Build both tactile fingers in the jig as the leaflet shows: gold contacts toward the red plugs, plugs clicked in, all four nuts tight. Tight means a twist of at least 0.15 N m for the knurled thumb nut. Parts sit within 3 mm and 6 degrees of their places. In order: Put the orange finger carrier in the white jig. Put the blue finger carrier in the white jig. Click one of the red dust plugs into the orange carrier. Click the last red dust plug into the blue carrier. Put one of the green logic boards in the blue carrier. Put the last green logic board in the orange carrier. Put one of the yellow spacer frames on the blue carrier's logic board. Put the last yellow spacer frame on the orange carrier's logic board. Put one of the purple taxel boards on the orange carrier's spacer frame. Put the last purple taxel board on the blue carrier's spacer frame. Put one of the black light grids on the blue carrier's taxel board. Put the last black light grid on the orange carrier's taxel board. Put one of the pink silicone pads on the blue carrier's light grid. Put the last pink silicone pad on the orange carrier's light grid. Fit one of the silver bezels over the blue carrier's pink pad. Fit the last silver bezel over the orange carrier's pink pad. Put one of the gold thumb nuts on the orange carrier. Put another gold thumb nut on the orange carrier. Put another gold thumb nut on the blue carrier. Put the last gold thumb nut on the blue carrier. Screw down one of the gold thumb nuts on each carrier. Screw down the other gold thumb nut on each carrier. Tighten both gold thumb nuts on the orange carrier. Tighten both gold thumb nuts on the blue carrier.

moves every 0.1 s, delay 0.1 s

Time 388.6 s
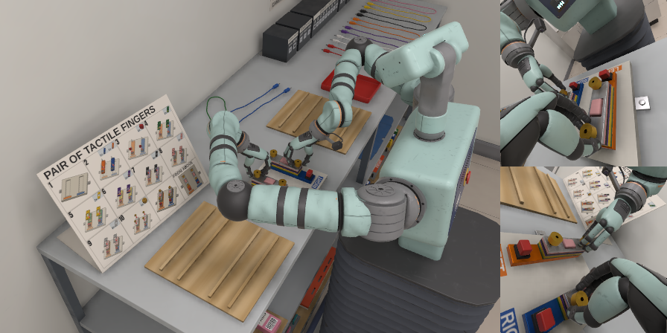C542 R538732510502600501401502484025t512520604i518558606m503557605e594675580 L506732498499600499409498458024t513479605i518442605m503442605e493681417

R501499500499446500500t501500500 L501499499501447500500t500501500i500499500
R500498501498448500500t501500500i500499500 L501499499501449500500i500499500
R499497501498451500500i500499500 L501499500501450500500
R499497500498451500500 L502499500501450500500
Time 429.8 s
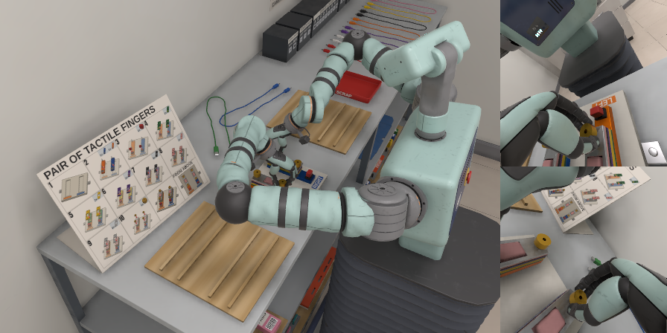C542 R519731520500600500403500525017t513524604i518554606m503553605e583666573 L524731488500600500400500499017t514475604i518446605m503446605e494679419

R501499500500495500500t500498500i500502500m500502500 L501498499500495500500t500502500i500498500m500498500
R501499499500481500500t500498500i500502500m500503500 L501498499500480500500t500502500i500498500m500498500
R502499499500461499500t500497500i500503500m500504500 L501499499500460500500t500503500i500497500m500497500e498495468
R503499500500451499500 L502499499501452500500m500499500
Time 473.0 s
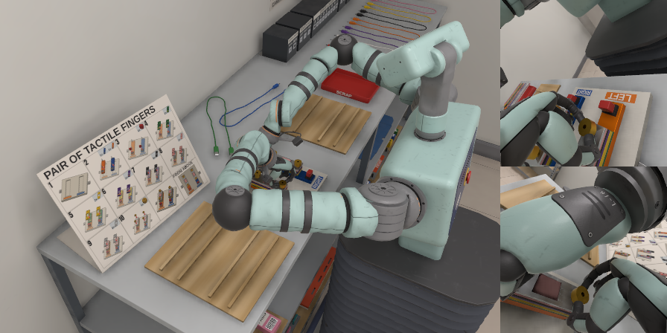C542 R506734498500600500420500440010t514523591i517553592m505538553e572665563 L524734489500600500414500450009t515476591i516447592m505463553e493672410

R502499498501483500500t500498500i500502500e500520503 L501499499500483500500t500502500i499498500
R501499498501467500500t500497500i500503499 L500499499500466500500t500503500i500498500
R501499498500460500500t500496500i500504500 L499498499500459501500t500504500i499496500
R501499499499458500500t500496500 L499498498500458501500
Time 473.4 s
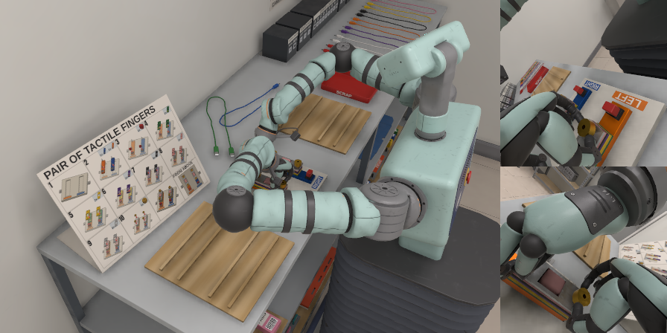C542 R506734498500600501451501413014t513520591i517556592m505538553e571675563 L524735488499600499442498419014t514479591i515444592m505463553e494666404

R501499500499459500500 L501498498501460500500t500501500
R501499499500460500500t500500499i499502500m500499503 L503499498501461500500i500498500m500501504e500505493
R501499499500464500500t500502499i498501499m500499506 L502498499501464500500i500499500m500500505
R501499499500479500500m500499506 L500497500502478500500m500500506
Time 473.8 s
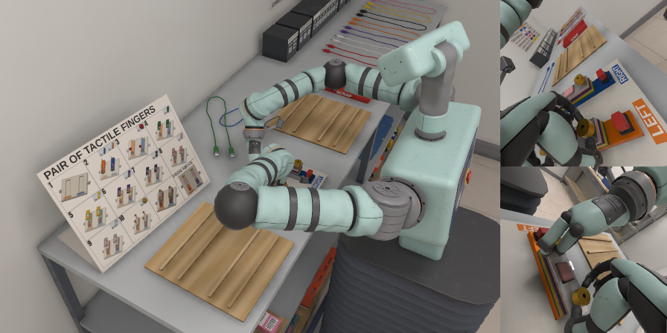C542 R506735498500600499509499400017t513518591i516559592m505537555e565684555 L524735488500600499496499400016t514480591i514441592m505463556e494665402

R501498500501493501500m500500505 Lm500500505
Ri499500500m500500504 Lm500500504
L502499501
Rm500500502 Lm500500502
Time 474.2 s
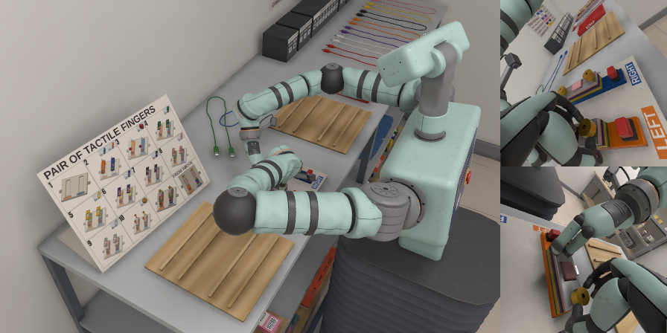C542 R506734498500600500515500401015t513520590i514559592m505536561e564684553 L524734488500600500502500400016t514480591i514441592m505463561e494666401

Rt501500500 Lt500499500i500501500
Rt501505500i500495500 Lt500495500i500506500
hold
Ri501495500 Li501506500
Rt500498500i501495500 Lt500501499i500501499
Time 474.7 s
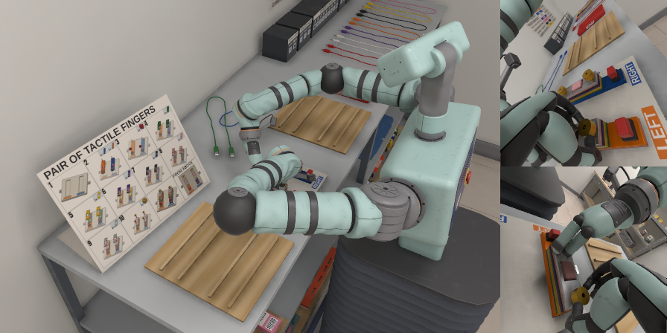C542 R506735498500600500515500401011t514522591i514555592m505536562e564684553 L523734488500600500502500400010t514477591i514445592m505463562e494666401

Rt500501499i500498499 Lt500495497i501507496m500500499
Rt501508497i501492496m500500498 Lt501488494i502513492m500500497
Rt502516493i503487492m500500497 Lt502483492i504517490
Rt502517492i503486491 Li503516491m500500497
R502499500500511500500t502519491i503483490m500500497 L502499500499511500500t502483492i503517491m500500497
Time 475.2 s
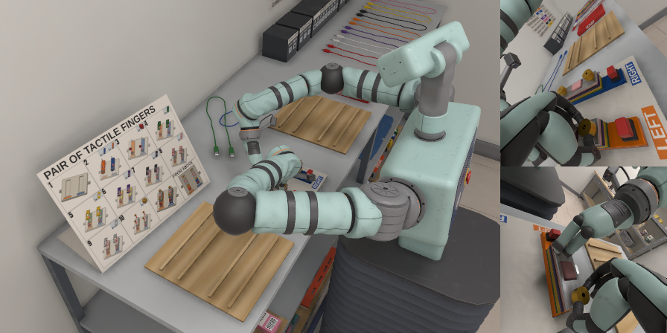C542 R506735498500600500515500401009t515523590i517553591m505536560e564684553 L523734488500600500502500400009t514476590i515447591m505463560e494666401

R503499500500529500500m500500497 L502499500499528500500
R503499500500539500500 L503499501499539500500i502518490m500500497
R502499500500542500500m500500497e514480520 L502500501500541501500
R501499500500543500500 L501500501501542500500
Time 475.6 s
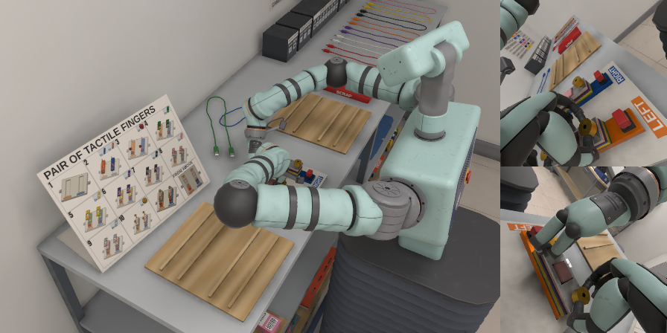C542 R506734498500600501471501404008t514524591i515553592m505536557e570678562 L524734488500600498460498408009t513476591i516447592m506463556e495662404

R501499499500543500500 L501499500501544499500t503482491m500500498
R502499499499535501500m500500498 L502499500501536499500
R502499499498518501500 L502499500501519500500
Lm500499498
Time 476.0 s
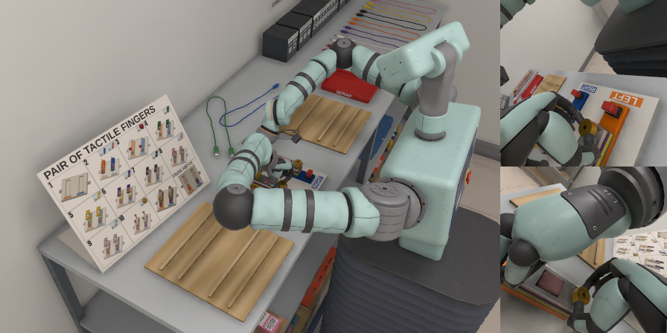C542 R506734498500600500425500434008t513524591i515553592m505536554e572666563 L524734489500600500418500443008t515476591i515447592m506463554e493671409

Rm500501499
hold
R501499498501501500500t502511496i502490495 L501499499500501500500t501490495i502510495
R501499498501504500500t500501500i500499500m500499500 L501499498499504500500t500499500i500501500m500501501
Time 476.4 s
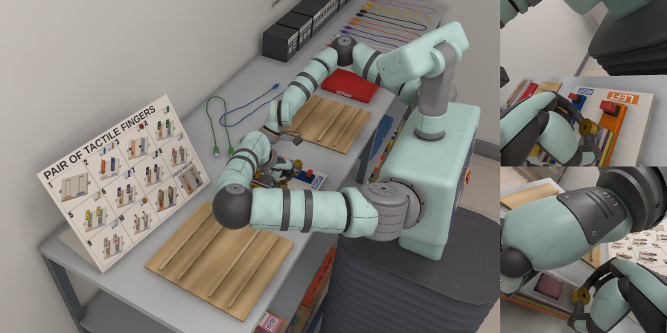C542 R506734498500600500424500436009t513524591i515553592m505537553e572666563 L524734489500600500416500445009t516476591i515447592m506462553e493671409

R501499498500505500500t500499500i500501500m500499501 L501499498499505500500t500501500i500499500
R501499499500504500500t500498500i500502500 L501499499500504500500t500502500i500498500
R501499499500495500500t500497500i500502499 L501499499500493500500t500503501i500498500
R501499499500478500500t500497501i500503500 L500499499500473501500t500503501i500498500
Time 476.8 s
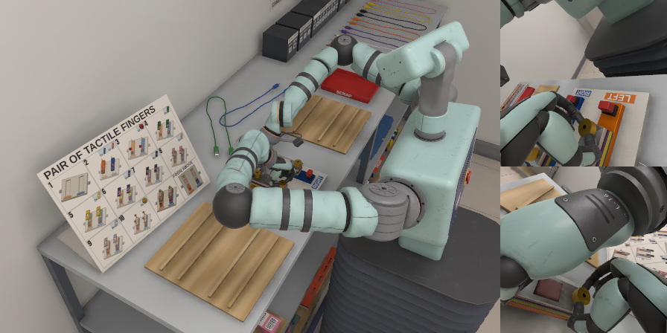C542 R506734498500600500421500439011t513522591i515555592m505536554e572666563 L524734489500600499414500449011t516477591i514445592m506463554e493671409

R501499499500467500500t500496500i500503500 L499499499500460501500t499504500i499497500
R501498499500465500500 L500498499501457501500t500501499i500497499
R501499499500465500500t500499499 L501498498501458501500i500497499m500500501
R501499499500466500500t500501500i499502500m500500503 L502498498500460500500t500499500i500499500m500500504e502491495
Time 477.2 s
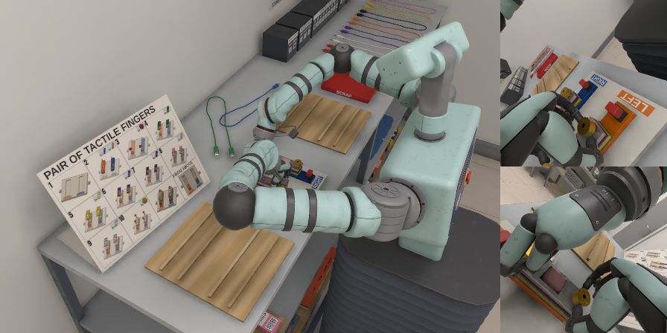C542 R506734498501600500457501410016t513518591i515558592m505536554e570677562 L523735488499600499457498410016t515481591i514442592m506463554e495661404

R501499500500468500500t501502500m500500505 L502498499500461499500t499500500m500500505
R501498499500478500500t501501500m500500505 L501498500502472500500m500501506
R501499499500491500500m500500505 L501498501502488501500m500500505
Rm500500504
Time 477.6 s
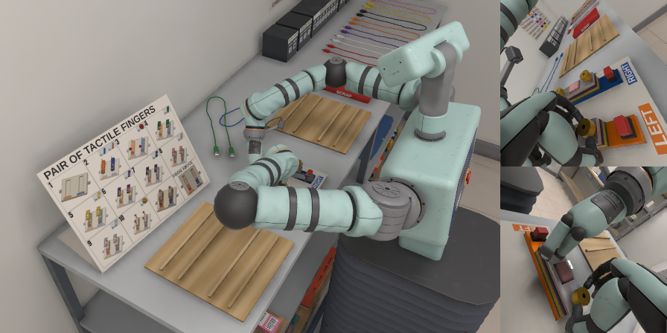C542 R506734498501600500495500400016t513520591i514559592m505536559e566682557 L523734488500600500502500400015t515480591i514441592m506464559e495664402

hold
hold
Lm500500501
Rt501504500i501496500 Lt500496500i500504500
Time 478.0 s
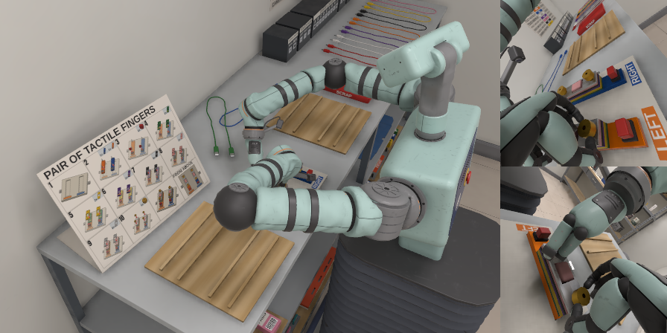C542 R506735498501600500495500400016t514520591i514559592m505536562e566682557 L524734488500600500503500400016t514480591i514441592m506463562e494664402

Rt501505500i501495500 Lt500495500i500506500
R501498500500500501500i501495500 Li501506500
Rt500499500i500495500 L501498500t500500499
Rt500501499i500498499 Lt500496498i501504497m500500499
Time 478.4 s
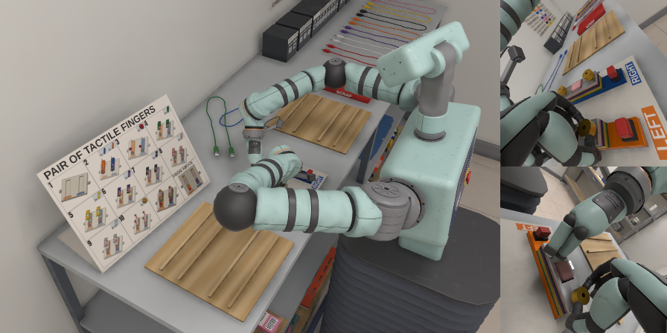C542 R506734498500600500495500400011t514521591i515554592m505536562e567682558 L523734488500600500503500400011t514478591i515446592m506463562e495664402

Rt500507496i501493496m500500498 Lt501491496i502509495m500500497
Rt502515493i503488492m500500497 Lt501487495i502512493
R502498500t502517492i503486491 Lt501488495m500500497
R502498500500504500500m500500497 L502499500500505500500t501486494i502513493m500500497
R503498499500516500500t501519491i502484491m500500497 L502499500499521500500t501491496i502509496e501493501
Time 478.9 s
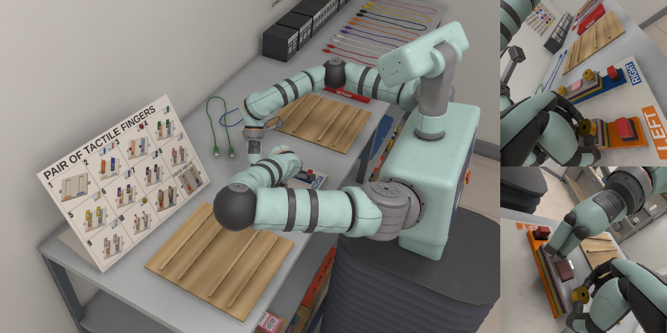C542 R506735498500600500493500400009t515523590i516553591m505536559e567682558 L523734488500600500499500400009t515476590i515447591m506463559e495664402

R503498500500527500500 L502499500499534500500t501492497m500500497
R502498500500531500500t503518491i502483491m500500497 L501499501500539500500t501490496i502511496
R502499500500532500500e507476509 L501499501500540500500t502487495i503513494m500500497
R501499499500533500500 L502499500501541500500t502485493i503515492
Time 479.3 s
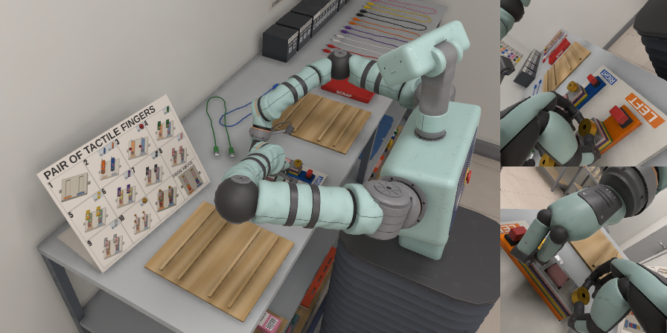C542 R506734498500600500451500413008t513524591i515553592m505536555e571674563 L524734489499600499447498415009t515476591i515446592m506463556e495662405

R502499499500533500500t504518490i503483490m500501498 L502499500501542499500t502484492i503516491m500500498
R502499499500523500500 L502499499500530499500t503482490i501518489m500499498
hold
R502499499500502500500 L501499500500502500500t502483491i504517490
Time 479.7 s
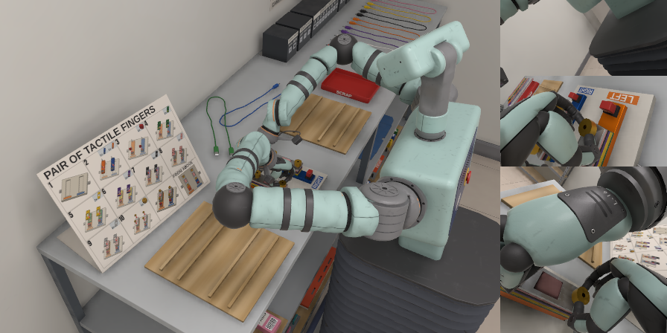C542 R506734498500600500425500433009t513524591i515553592m505537554e571664562 L524734489500600500417500445009t515476591i515447592m506463553e493670409

Lt501485492i503515491
Lt501488494i503512494
R501499499 Lt500492496i501509496
hold
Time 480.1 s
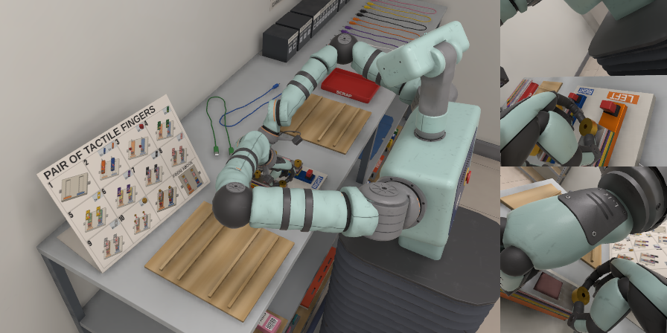C542 R506734498500600500425500434009t513524591i515553592m505537553e571664562 L524734489500600500417500445009t515476591i517447592m506462553e493670409

hold
hold
Rt504518491i503484490m500501499 Li502508496
R502499499500503500500t502509496i501492496 L501499499500503500500t501496498i501504498
R502499498500506500500t500499500i501500500m500499500 L501499499500506500500t500501500i500501500
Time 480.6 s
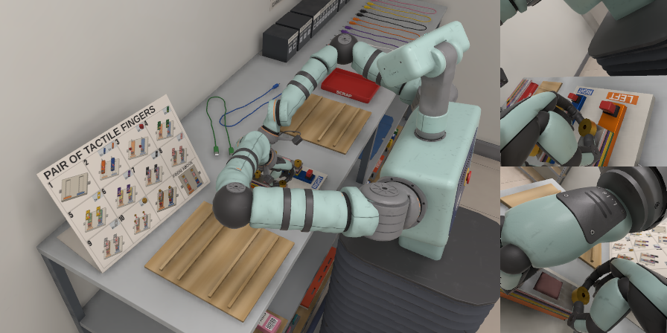C542 R506734498500600500425500434009t513524591i515553592m505538553e571664562 L524734489500600500416500445009t514476591i515447592m506462553e493671409

R501499499500505500500i501501500m500499501 L502499499500505501500i500499500
R501499499500501500500t500498500i500502500 L502499499500500501500t499502500i499498500
R502499499500486500500t500497500i499502500 L501499499500482500500t499503500i499497500
R502499499500470500500t500496501i499503500 L500499498500464500500t499504500i499497500
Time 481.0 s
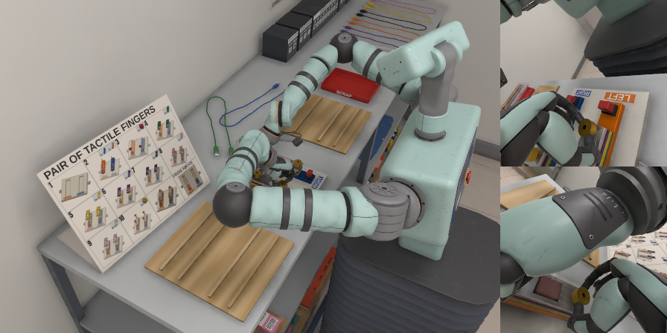C542 R506734498500600500424500435011t513522591i515554592m505537554e571664562 L524735489500600500416500446012t514478591i514445592m506462553e493670408

R501499499500464501500t500496500i500503500 L499498498500457501500i500497500
R501499499500464501500 L500498499500458501500t500501500m500501504
R501499500500466500500t500499499 L502498499500461500500m500500505
R501499500500467500500t501501500i500502500m500500504 L503498499500462499500m500500505e500501495
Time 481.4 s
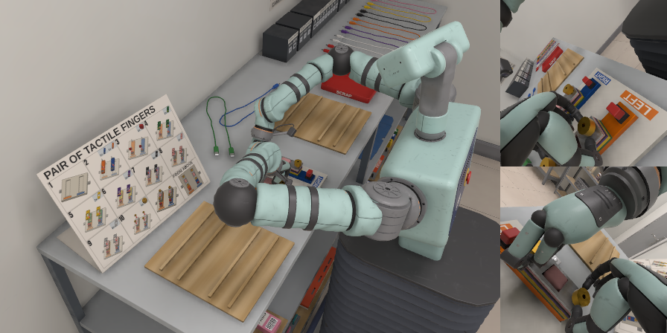C542 R506735498500600500466500406017t513518591i515557592m505537554e569678561 L523735488499600499463498407016t513481591i514442592m506463555e495659404

R501499499500474500500t501502500i499502500m500500505 L501498499501469500500m500500505
R501498499500487500500i499501500m500500505 L499498500502484501500m500501504
Rt501501499m500500505 Lm500501504
L502499500500499500500
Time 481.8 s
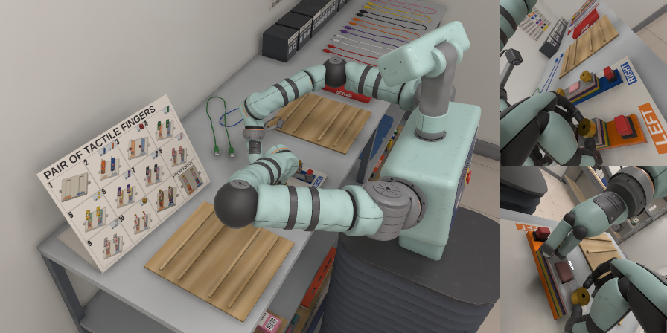C542 R506734498500600500496500400016t513519591i514559592m505537559e567681557 L523734488500600500498500400016t513481591i514441592m506463560e495662402

Rm500500503
hold
Rt500505500i500495500 Lt501495500i500506500
R501499500
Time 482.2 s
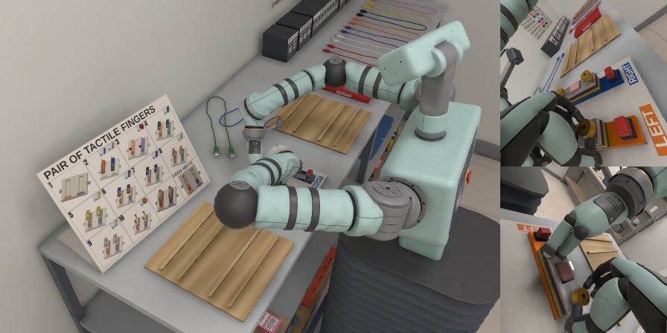C542 R506734498500600500496500400016t514520590i514559592m505537562e566681557 L524734488500600500498500400016t514481591i514441592m506464562e495662402

Ri500495500 L501499501
Rt500499500i500498500 Li500501499
Rt500502499i501496498m500500499 Lt500496498i501506497m500500499
Rt501509496i502490494m500500497 Lt501489494i502512493m500500498
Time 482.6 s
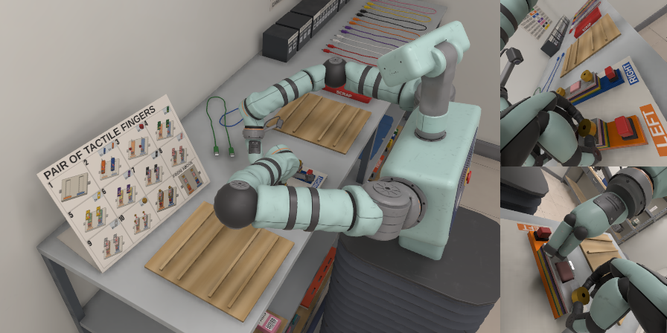C542 R506734498500600500496500400010t514522590i515553591m505537562e567681557 L523734488500600500498500400009t514477591i515447592m506464562e495662403

Rt502516493i503485491 Lt502483491i504517490m500500497
Rt502517492m500500497 L502498500m500500497
R502498500500507500500t502519492i503484491m500500497 L502498500500507500500t502482491i503517490m500500497
R503499500500521500500t501519491 L502499500500521500500i504518490m500500497
R503499500500531500500i502483491m500500497 L502499500499531500500
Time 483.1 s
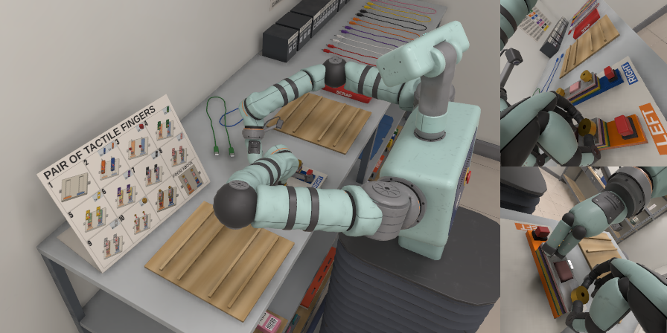C542 R506734498500600500487500401009t514523591i516553591m505537558e568680560 L523735488500600500490500401008t515476590i515447592m506464558e495660403

R501499500500535500500i503483490e508476511 L502499501500534501500m500500497
R501499500500535500500 L501499501501535501500
R501499499500535500500m500500498 L501499501500535500500
R502499499500528500500 L501498501500529499500m500499498
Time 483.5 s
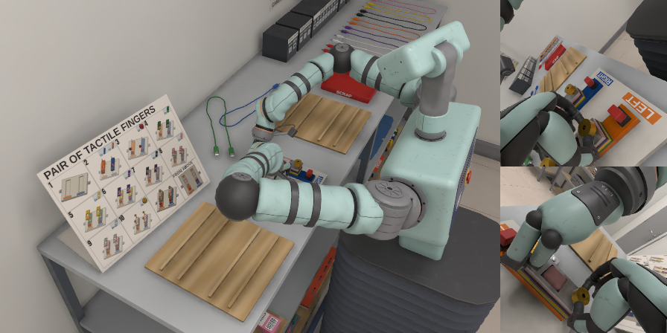C542 R506734498500600501439501421009t513524591i516553592m505537555e571666562 L524734488499600500442499419008t513476591i515447592m506464555e494664406

R502499499500514501500 L502498500501515499500
R502499499500504500500t504518490m500501498
hold
Lt503484491i504517489m500499499
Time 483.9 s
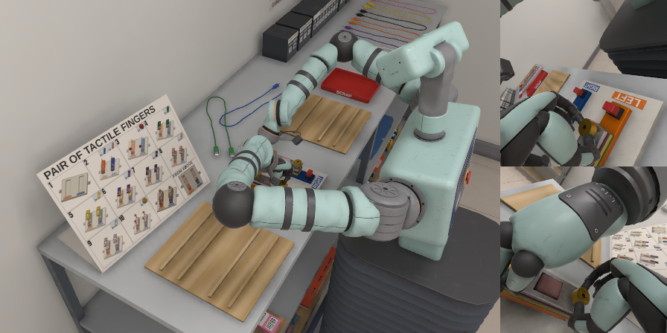C542 R506734498500600500425500434009t513524591i516553592m505537553e571662561 L524734489501600501427501432009t514476591i515447592m506463553e494667407

hold
R502498499 Lt502484492i503516490
hold
hold
hold
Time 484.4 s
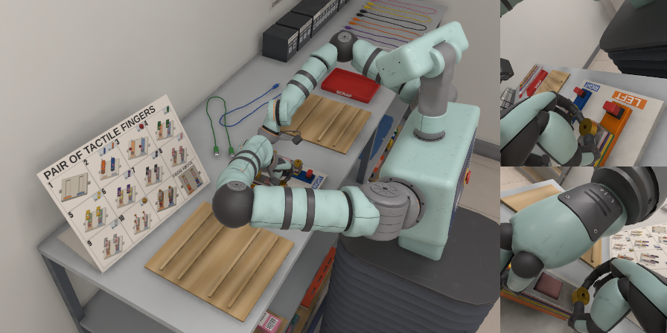C542 R506734498500600500425500433009t513524591i516553592m505538552e571661561 L524734489501600501427501432009t515476591i517447592m506462553e494667407

R502499499500503500500t504517491i502484491 L503499498499504501500t501485492
R501499498500506501500t502508497i501492497 L503499498499506501500t500493497i500508496
R501499499500505501500t500499500i500499500 L503499498500505501500t499500500i499500500
R501499499501500500500i500501500 L502499498500501500500t500501500i500499500
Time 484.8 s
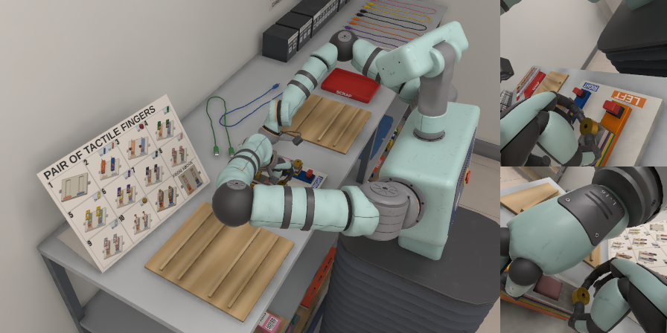C542 R506734498499600500422499437009t512524591i516553592m505538552e571660561 L524734489500600500424500435010t515476591i517447592m506462553e494667408

R501500499501485499500t500498500i499502500 L501499498500486500500t500502500i500498500
R501500499501469500500t501497500i500503500 L500499498500470501500t500503500i500498500
R501499499500463500500t500496500i500504500 L500499498500464501500t500504500i500496500
R501498499499462500500t500496500 L500499499500464500500i499494499m500501504
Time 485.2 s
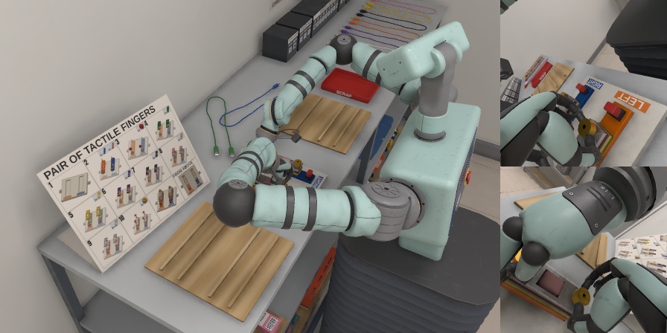C542 R506735498500600501444501417013t513521591i516555592m505538552e571671563 L524735488499600499446499416014t515479591i516444593m506462553e495660405

R501499499499463500500 L502499499500465500500t500501499i498495498m500502506
R501499500500463500500t500500499i499502500m500499503 L502498498500465500500i498498499m500501507
R501498499500473500500t501502500m500499506 L501497499501473500500i499501500m500500506
R501499499500488500500m500499507 Li499502500
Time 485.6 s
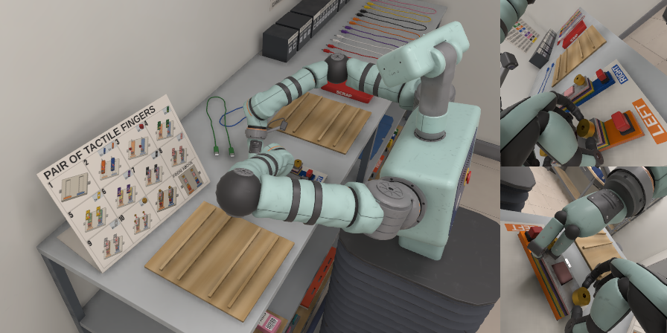C542 R506734498500600500496500400017t513518591i515558592m505537554e566681557 L524734488500600499494499400017t515481591i515439591m506463559e495659404

Rt501501500i499500499m500499506 L501499501
Rm500500504 L501499501
Rm500500503 L501499501500499500500m500500501
R501498500 L501499500
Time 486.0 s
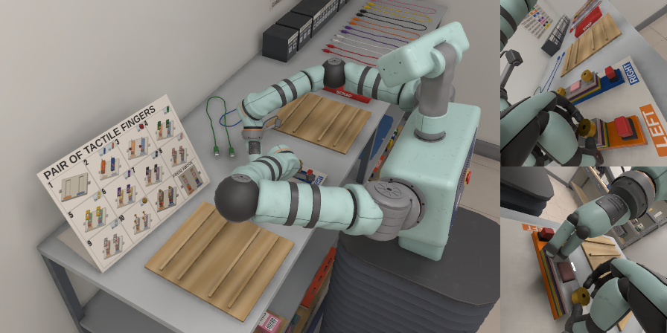C542 R506735498500600500502500400015t514520591i514559591m505536561e566681556 L524734488500600500500500400016t515481590i514441591m506463562e495659404

hold
Le498515496
Lt499500500e496531489
Le497538488
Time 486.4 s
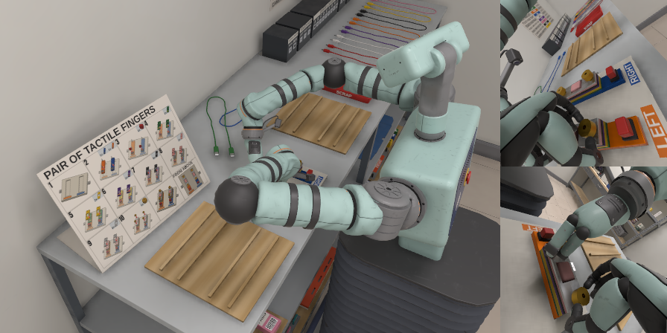C542 R506735498500600500502500400015t514520591i514559591m505536562e566681556 L524734488500600499500499400016t515481590i514441591m506463562e494666402

Le499540489
L502499500e501543492
Le503543493
Le505543495
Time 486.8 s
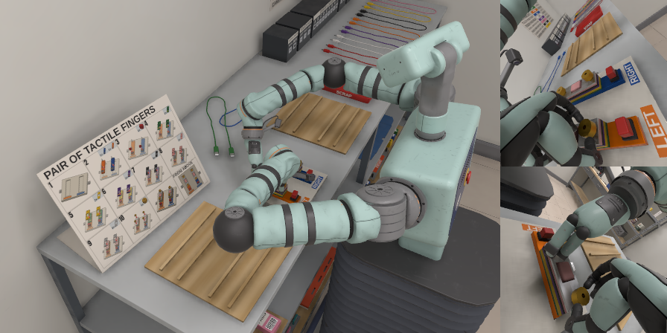C542 R506735498500600500501500400015t514520591i514559591m505536562e566681556 L524734488500600499500499400016t514481590i514441591m506463562e495683397

Le506540497
hold
hold
hold
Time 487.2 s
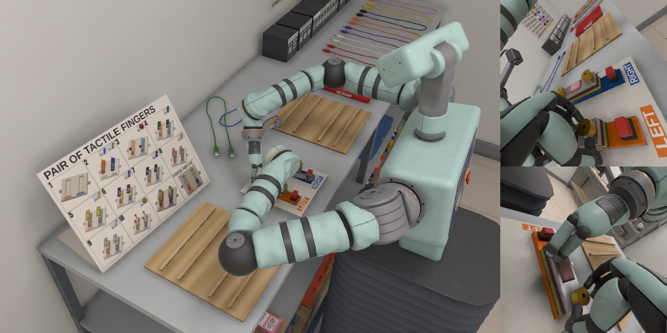C542 R506734498500600500501500400015t514520591i514559591m505536562e566681556 L523734488500600500500500400016t514481590i514441591m506463562e496693396

hold
Rt501505500i500495501 Lt501495500i501505500
hold
hold
Rt500499499i500499499 Lt500502500i500505500
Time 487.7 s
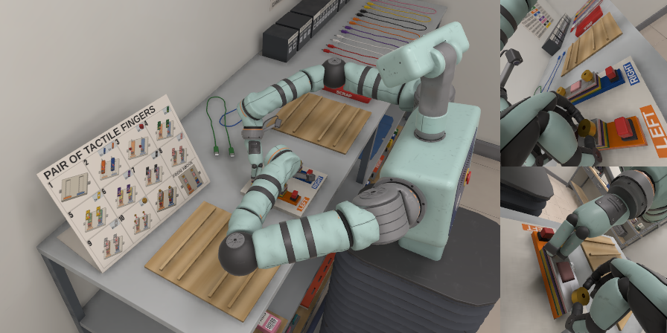C542 R506734498500600500501500400011t514522591i514555592m505536562e566681556 L524734488500600500500500400011t514478591i515445591m506463562e496693396

Rt500503498i501496497m500500499 Lt500496498i501505498m500500499
Rt501510495i502490494m500500497 Lt501489495i502511494m500500497
Rt502517492i503485491 Lt502485493i503513492
R502498500500503500500t502517493i503485492m500500497 L501498500500503500500t501489496i502510495m500500497
R502498500500515500500t502518492i503484491m500500497 L502498500500515500500m500500497e501502499
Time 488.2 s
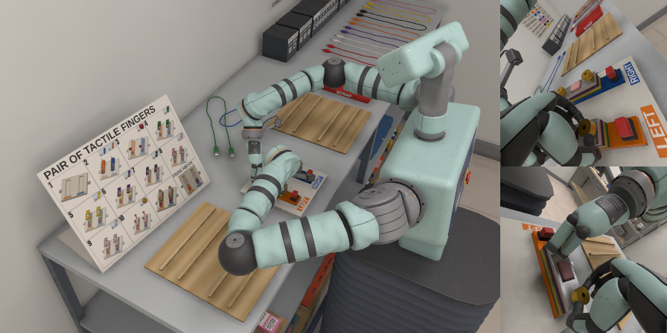C542 R506735498500600500499500400009t515523590i517553591m505536559e566681557 L523734488500600500499500400009t516477590i516447591m506463559e496693396

R503498500500528500500e511486515 L503498501500528501500t500487495i501512494
R502499500500534500500i502483491m500500497 L503499501500534500500t500485493i502514492m500500497
R501499500500535500500 L502499501500536500500t500484492i502516491
R501500500500536501500 L502499501500536500500t502482491i503517489m500500498
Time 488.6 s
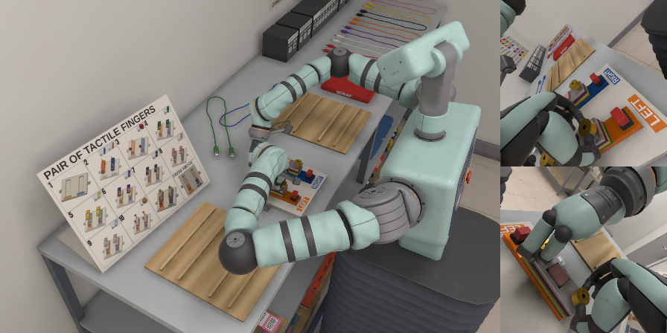C542 R506734498500600501455501411008t509524591i516553591m505537556e570672562 L524734488499600500453500412009t514476590i517447592m506463556e496693398

R502500499500533501500t509518490i502483490m500500498 L502498500500533500500m500500498
R503499498499520500500 L503499499500521500500t500482491m500500498
R503499498499507500500 Lm500500498
Rm500501498
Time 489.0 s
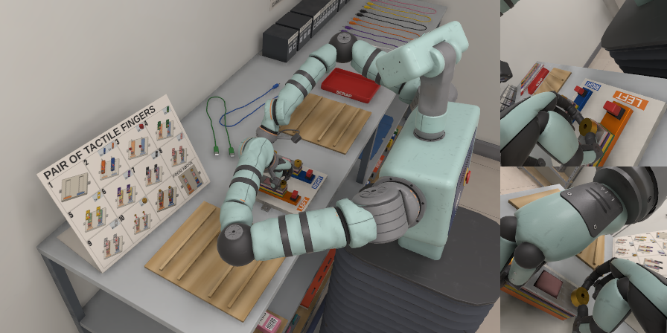C542 R506734498500600500429500429007t507524590i515552591m505537554e571662561 L524734489500600500428500431009t517476591i515447592m506463554e495694403

hold
R502498499
Rt513518490
hold
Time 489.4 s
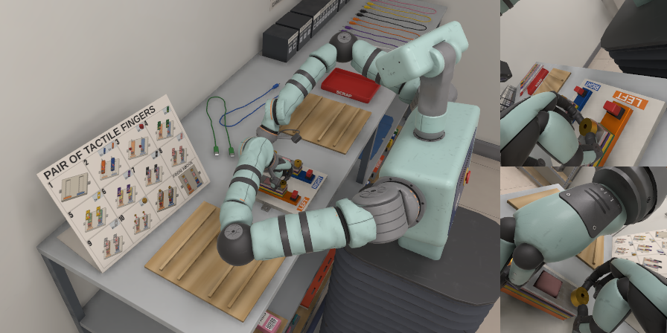C542 R506734499500600500429500429008t507525591i515552592m505538553e571662562 L524734489500600500428500430009t517476591i515447592m506463553e495694403

hold
R502498499500500500500
hold
hold
Rt514518489i503485491
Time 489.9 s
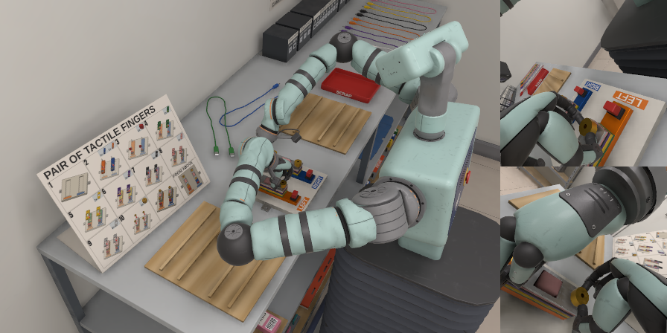C542 R506734499500600500430500428008t507525591i515552592m505538553e571662562 L524734489500600500428500430009t517476591i515447592m506463553e495694403

Rt512518490 Lt499483492m500499499
R503499498500503500500t506509496i501493496 L502499498500502500500t499492497i502509496
R504500496500506500500t498500500i501500500 L502499498500505500500t500501500i500500501m500501500
R504500496500506500500t498499500i500501500 L503499498500506501500i500499500m500501501
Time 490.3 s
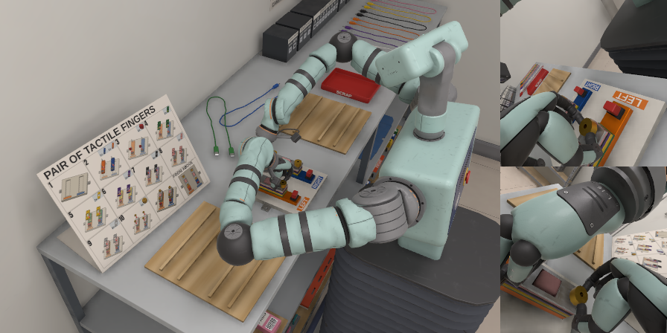C542 R505734499500600500428500431008t508525591i515552592m505538553e571661561 L524734489500600500427500432009t517476591i515447592m506462552e495694403

R504500497501504500500t499497500i500502500 L503499498500504501500t500502500i500498500
R502499498501492500500t501496501i500502500 L502499498499488500500t500503500i500497499
R501499499501474500500t501495501i500503500 L500499498499466500500t500504501i500497500
R501499499500463500500t505495500i500505500m500499504 L500499499500453501500t500504500i499497499
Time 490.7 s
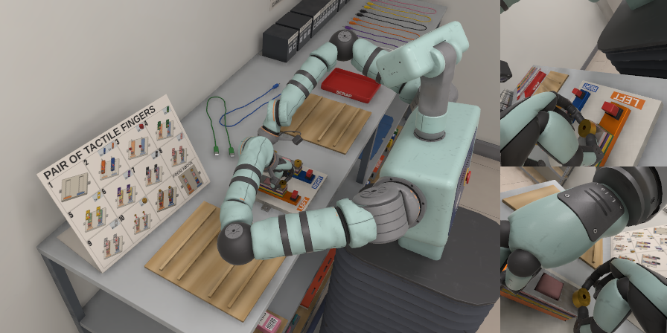C542 R506734498500600501433501426012t506522591i515554592m505538553e571665562 L524734488500600499435499424013t517479591i514444592m506463553e495692400

R501499500499459500500t506496499i499504500m500500505 L500499499501449501500t500501500e502496486
R501499500499459500500t506500499m500500505 L500498500501462500500t499499499m500500504
R502499499500459500500m500500505 L500497500502483500500t498499499i500499500m500500505
R502499499500470500500t503502500m500500505 L501498500501496500500m500500505
